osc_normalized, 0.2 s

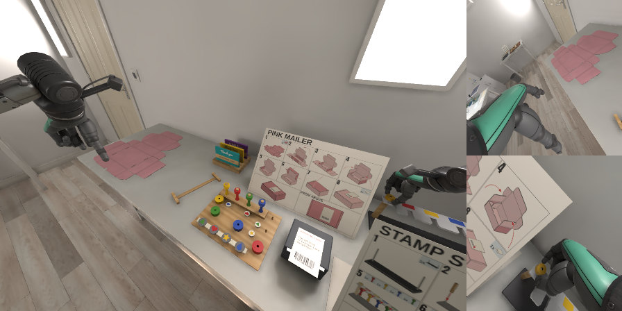R 561 -468 131, 0 1 -100, 99 -11 0, 17, tips 14 24 124, 16 70 125, 6 42 71, -10 40 65, -22 39 58. L 426 451 328, 1 0 -100, -42 -91 -1, 96, tips 15 12 123, 24 -106 124, 6 -107 125, -10 -40 66, -21 -39 59. Base. Head 9 31. Camera 120 13 570, 80 13 -58, 15 -99 -1

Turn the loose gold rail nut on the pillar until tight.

[-0.001, -0.004, 0.001, -0.004, -0.005, 0.449, 0.64, 0.000, 0.000, 0.000, 0.000, 0.000, 0.000, 0.000, 0.000, 0.006, 0.000, 0.000, 0.000, -0.001, -0.001, 0.007, 0.000, 0.000, 0.000, 0.000, 0.000, 0.000, -1.00, 0.000, 0.000, 0.000, 0.000, 0.000, 0.000, 0.000, 0.000, 0.000, 0.000, 0.000, 0.000, 0.000, 0.000, 0.000, 0.000, 0.000, 0.000, 0.000, 0.000]
